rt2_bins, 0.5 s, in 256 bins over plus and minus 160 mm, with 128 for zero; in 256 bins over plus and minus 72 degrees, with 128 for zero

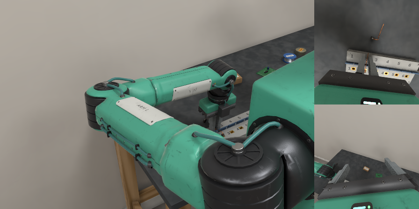R 441 -420 1337, 87 17 -47, 29 -93 21, 110. L 482 -115 883, 7 -1 -100, -14 -99 0, 12. Camera -109 493 1601, 67 -44 -59, -58 -81 -6

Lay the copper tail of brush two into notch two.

0 128 128 128 128 128 128 0 127 129 140 128 126 128 221
